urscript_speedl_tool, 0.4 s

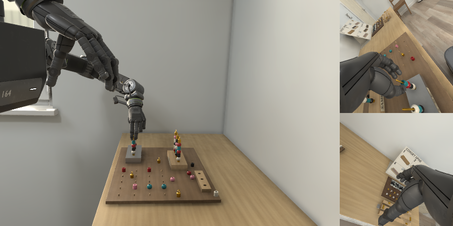R -136 38 417, 0 100 0, 100 0 -9, 81, tips 13 -10 103, 18 89 104, 3 90 105, -11 90 102, -24 88 86. L -135 300 1012, 0 100 0, -25 0 97, 22, tips 13 -22 104, 20 -57 105, 5 -57 105, -8 -34 55, -18 -32 50. Base. Camera 416, 1 20 98, 100 -3 0

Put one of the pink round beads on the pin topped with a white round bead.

speedl(in_tool([-0.001, -0.001, 0.000, 0.00, 0.00, 0.00]), a=5) # right
rq_move(0) # right
set_thumb([0.000, 0.000, 0.000]) # right
set_index([0.000, 0.000, 0.000]) # right
set_middle([0.000, 0.000, 0.000]) # right
set_ring([0.000, 0.000, 0.000]) # right
set_little([0.000, 0.000, 0.000]) # right
speedl(in_tool([-0.063, -0.122, -0.038, 0.02, 0.00, -0.02]), a=5) # left
rq_move(178) # left
set_thumb([0.000, 0.000, 0.000]) # left
set_index([0.000, 0.000, 0.000]) # left
set_middle([0.000, 0.000, 0.000]) # left
set_ring([0.000, 0.000, 0.000]) # left
set_little([0.000, 0.000, 0.000]) # left
set_base([0.000, 0.000, 0.000])
